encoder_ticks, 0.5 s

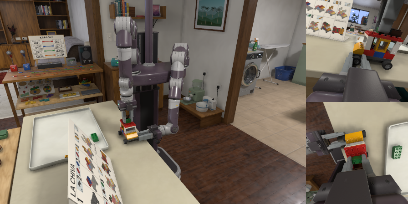R joints 28 16 53 111 18 -1 -45, 268 -304 116, 0 0 -100, -3 -100 0, 30. L joints -40 99 41 21 -52 -79 14, 326 -260 22, -1 -100 1, -100 1 -1, 27. Torso joints 793. Base. Camera 1193 -638 662, -80 43 -41, 47 88 1
2371,2235,2652,3314,2253,2037,1538,30,1594,3178,2514,2291,1455,1146,2208,27,793,0,0,2048

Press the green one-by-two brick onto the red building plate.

2376,2215,2703,3273,2250,2047,1537,1,1593,3175,2515,2292,1456,1150,2208,0,792,0,0,2048
